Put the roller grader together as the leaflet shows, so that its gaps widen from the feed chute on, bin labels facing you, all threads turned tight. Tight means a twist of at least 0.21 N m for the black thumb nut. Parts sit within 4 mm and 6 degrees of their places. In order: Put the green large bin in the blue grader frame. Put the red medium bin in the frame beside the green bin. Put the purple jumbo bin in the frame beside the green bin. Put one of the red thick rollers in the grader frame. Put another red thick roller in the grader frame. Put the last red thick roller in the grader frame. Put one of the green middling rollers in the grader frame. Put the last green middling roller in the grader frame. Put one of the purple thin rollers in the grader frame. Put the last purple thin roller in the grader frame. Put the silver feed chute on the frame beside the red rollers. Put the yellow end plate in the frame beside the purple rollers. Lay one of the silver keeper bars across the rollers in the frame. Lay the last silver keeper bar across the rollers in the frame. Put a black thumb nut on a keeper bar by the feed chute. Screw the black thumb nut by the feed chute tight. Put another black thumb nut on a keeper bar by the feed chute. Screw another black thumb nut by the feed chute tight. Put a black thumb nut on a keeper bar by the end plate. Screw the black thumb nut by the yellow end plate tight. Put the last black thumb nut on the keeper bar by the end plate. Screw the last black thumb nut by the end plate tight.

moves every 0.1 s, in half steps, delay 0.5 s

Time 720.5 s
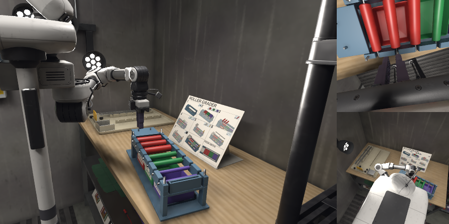C516 R467588482501600500543500410014e398543540

R437508597e407502443
R439512595500498500500e419500442
R439514595e436510450
R439518595502496502500e447524461
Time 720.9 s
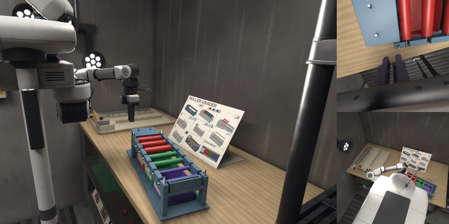C516 R454588502500600500545500411014e369544531

R439520595e461524468
R441524593500498500500e463494463
R441526593500498500500e469490467
R439526593
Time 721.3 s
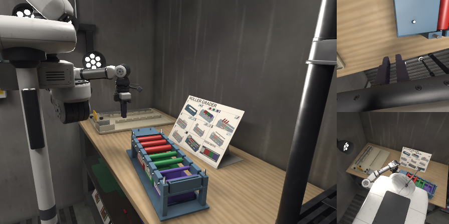C516 R441590522500600500546499411014e352545519

R441526593502498500500
R441528593502496500500
R441528593
R441528593500498500500
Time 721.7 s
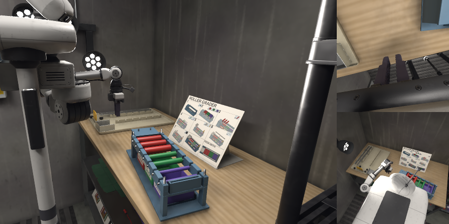C516 R429595542500600500548499412014e344546512

R443528593500498500500
R443528593
R443528593502498500500
R445528593502496500500
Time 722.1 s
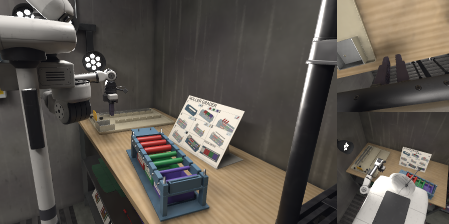C516 R416600561500600500549500413014e342551511

R445530593
R445530593500498500500
R443528593500498500500
R457522572
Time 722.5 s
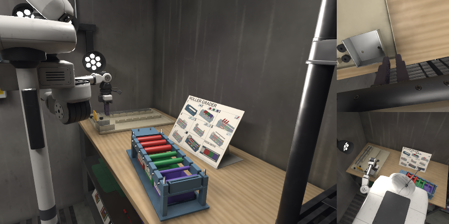C516 R403606581500600500550499414014e344554513

R480512538
hold
hold
hold
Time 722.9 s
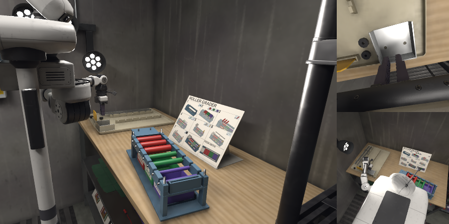C516 R391612600500600499552499415014e350557520

hold
hold
R504500500
hold
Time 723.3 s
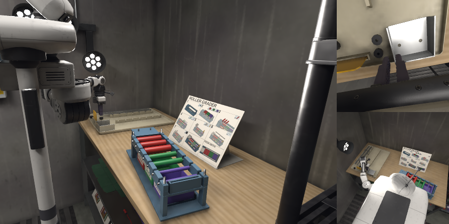C516 R388613605500600500552500415014e353557522

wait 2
R500522502500498500500
R500542504
R502550504
R502542502500500502500
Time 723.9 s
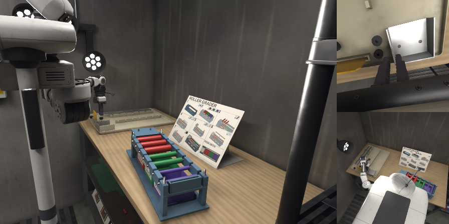C516 R389613605500600500552500415014e353557522

R500536500
R498532500
R500532500
R500530500
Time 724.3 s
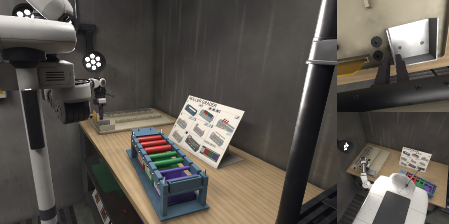C516 R389619606500600500553500415014e353561523

R500520500
hold
hold
R500498500500500500487
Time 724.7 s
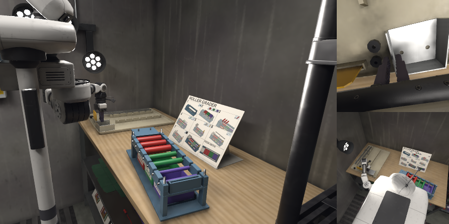C516 R389626606499600500553500415014e354564523

hold
hold
hold
hold
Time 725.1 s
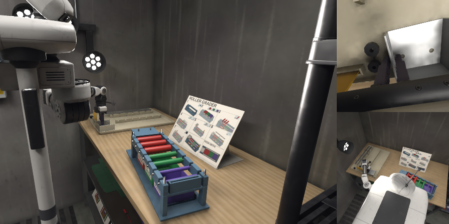C516 R389630606499600500553500415014e354565523

hold
hold
hold
hold
hold
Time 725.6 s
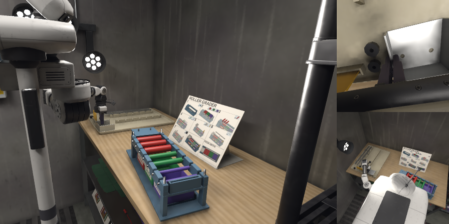C516 R389630606499600500553500415004e354565523

R498500500
R496500500
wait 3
R500462500
R502426498e498470500
R513414491
R524428484500502498500
R534450479500512500500
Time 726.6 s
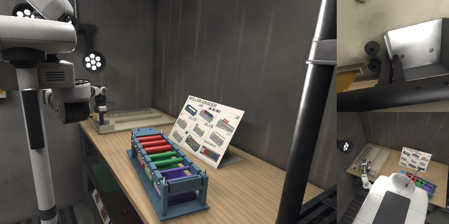C516 R388630606499600500553500415004e354565523

R543466472498524500500
R562474459498534500500
R577472451500538500500
R585470444500538500500
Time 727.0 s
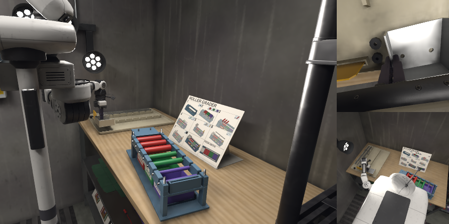C516 R390617605499600500553501415004e353559522

R586468442498538500500
R588470442498540500500
R587470444498540498500
R587470444498538498500
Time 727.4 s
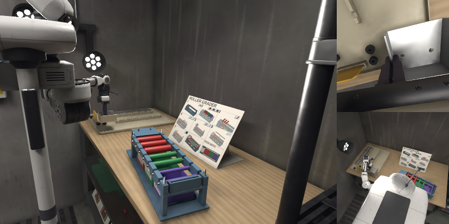C516 R401610598499600501536501407004e352555521

R587470444498538500500
R588470442498538500500
R588470442498540500500e540494526
R582472443500540500500e538494524
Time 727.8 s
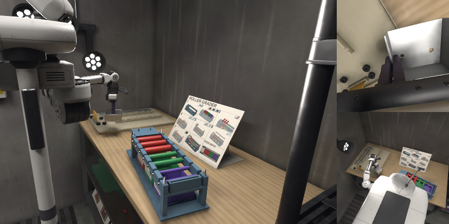C516 R419604586499600501508501400004e355552523

R577476445498538500500
R569478448498538500500
R563482452498538500500
R555486453500540500500
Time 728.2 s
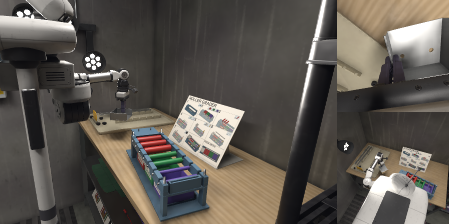C516 R437598574499600501481500402004e361549527

R551486452500538500500
R551488446500534500500
R558488437498530502500
R563490425498530502500
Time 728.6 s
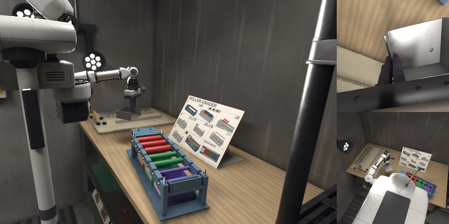C516 R452593562499600500454500411004e370547532

R566492416498532500500
R565496408500534500500
R561500403500534500500
R555506401500536500500
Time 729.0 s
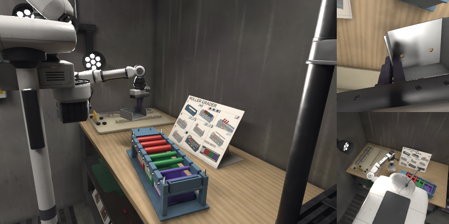C516 R464591551500600501432501426004e377546535

R547508408498536500500
R528504440498524502500
hold
R500498498
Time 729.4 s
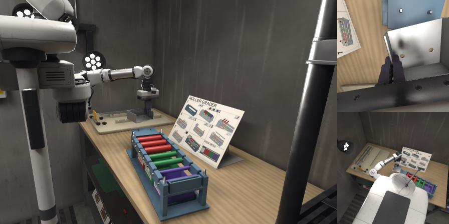C516 R477590533500600501417500444004e390544538

hold
R500500500
R498506500
R498512498
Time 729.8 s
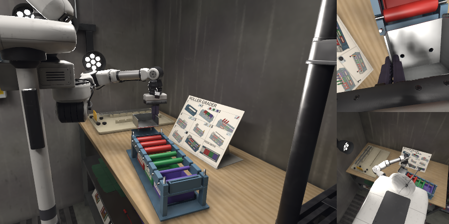C516 R485591518499600500407500463004e398544540

R496516496500500500500
R499516494
R498516496
R500514500
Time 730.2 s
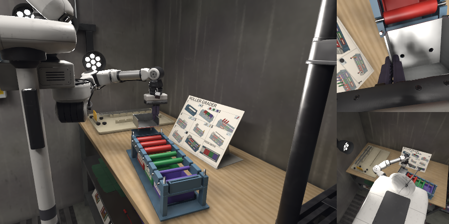C516 R485591518500600500407500462004e398545540

R500510500
R502502498
R500498498
R496498498
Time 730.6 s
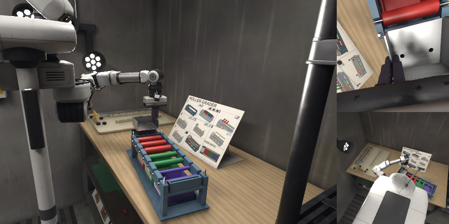C516 R485595517500600500407500462004e398546540

R494500501
R496500504
R500498504
R504498502
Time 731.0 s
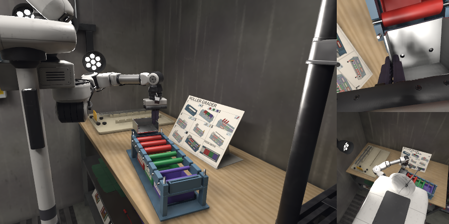C516 R485597517500600500407500462004e398547540

R504502500
R500506498
R498512498
R500516500
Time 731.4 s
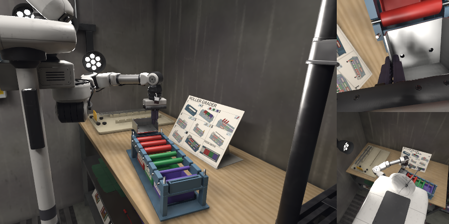C516 R484597517500600500407500462004e397547540

R500510500
hold
hold
R500500500500500498510
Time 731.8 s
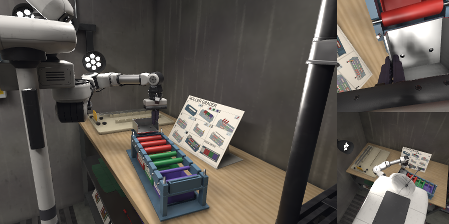C516 R485598517500600500407500462004e398548540

R500502500500500498508
hold
R500502500500500500500
R500494500
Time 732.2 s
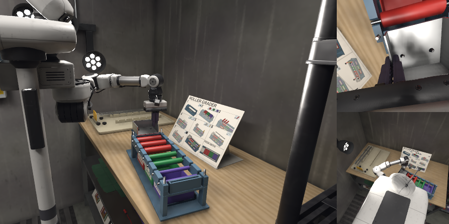C516 R485600517500600500407500462004e398548540

R498462502
R493432505500500500503
R476432522502500500500
R456454542504500502500e449470485
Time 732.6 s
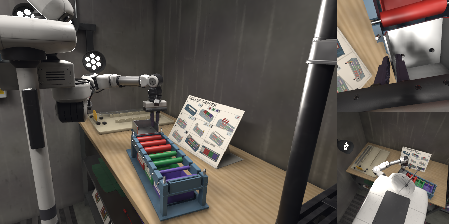C516 R484600517500600500407500462014e397549540

R434482562504498502500e428468475
R423504573504498502500e416482472
R419514577506498503500e418506474
R420516579506496505500
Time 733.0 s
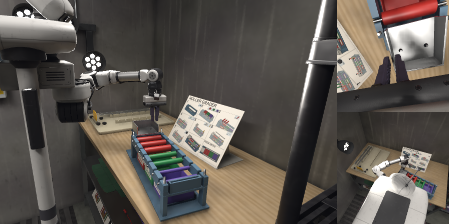C516 R483589519500600501407500462012e395544539

R418514579506496505500
R418514579506498503500
R419514577506498503500
R419514577506496505500
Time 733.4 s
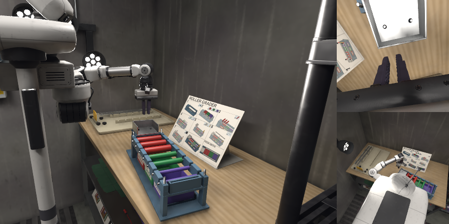C516 R468588533499600504408500461015e379541534

R421514577506496505500
R421514577508498503500
R418514579508498503500
R418514579506498503500
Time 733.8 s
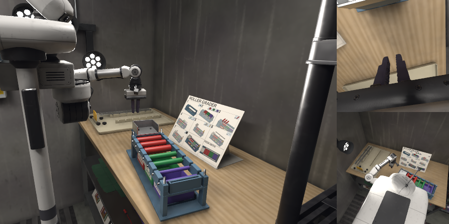C516 R451591550497600507409500459015e365544529

R419514577506496505500
R421514577506496505500
R421514577506498503500
R419516577506498503500
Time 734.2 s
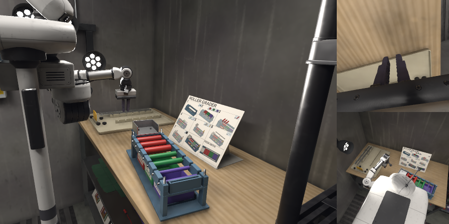C516 R434594566494599512409500458015e355547523

R419514577506498503500
R421514577508496503500
R421514577508496503500
R421514577506498503500
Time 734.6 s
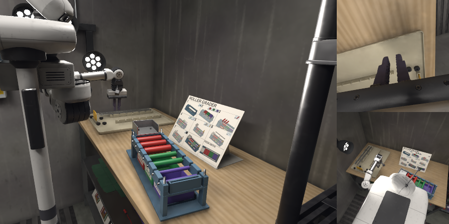C516 R417597582492599515410499456015e351549519

R421514577506498503500
R421514577506498503500e513514513
R422514579508498503500e517518516
R422516579508498505500
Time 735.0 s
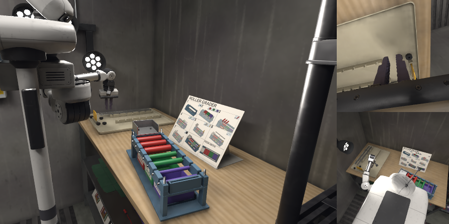C516 R400600599490598519411500454015e349551518

R423516577506496505500
R427514572506496503500
R456508546
R484502519
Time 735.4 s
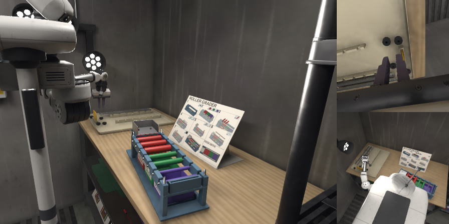C516 R383603615488597522412500453015e352553521

hold
hold
hold
hold
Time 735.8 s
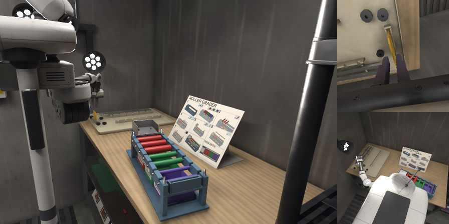C516 R369606629486596525413500451015e358555526

R502500500
hold
hold
R503520506500502500500
R503538510
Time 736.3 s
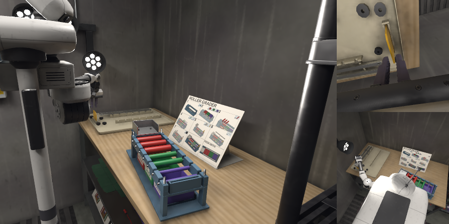C516 R369606629486596526413500451015e359555526

R501542512
R499532510
R497530508
R495530508
R495530508
R497526508
